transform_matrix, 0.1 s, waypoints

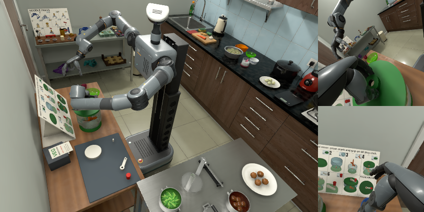R 529 -279 1053, 16 46 -88, 95 -32 0, 90, tips 17 -7 124, 28 100 125, 6 100 125, -13 40 66. L 518 11 1006, -3 -5 -100, 33 94 -6, 38, tips 16 -20 123, 26 -74 125, 6 -75 124, -14 -43 56. Base. Camera 697 1022 1892, -45 -60 -66, -86 50 12
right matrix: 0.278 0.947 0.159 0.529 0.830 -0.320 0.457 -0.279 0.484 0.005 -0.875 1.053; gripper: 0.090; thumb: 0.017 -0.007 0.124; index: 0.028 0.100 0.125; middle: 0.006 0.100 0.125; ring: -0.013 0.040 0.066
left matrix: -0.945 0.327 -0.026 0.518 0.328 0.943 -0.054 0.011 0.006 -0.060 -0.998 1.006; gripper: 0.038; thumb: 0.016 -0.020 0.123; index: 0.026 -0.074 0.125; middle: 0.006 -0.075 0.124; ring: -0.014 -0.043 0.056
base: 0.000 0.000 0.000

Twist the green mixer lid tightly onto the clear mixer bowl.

right thumb: 0.016 -0.007 0.123
left matrix: -0.982 0.186 -0.012 0.517 0.187 0.980 -0.065 0.001 0.000 -0.067 -0.998 0.991; gripper: 0.024; thumb: 0.023 -0.070 0.099; index: 0.024 -0.046 0.116; middle: 0.006 -0.048 0.113; ring: -0.013 -0.043 0.056
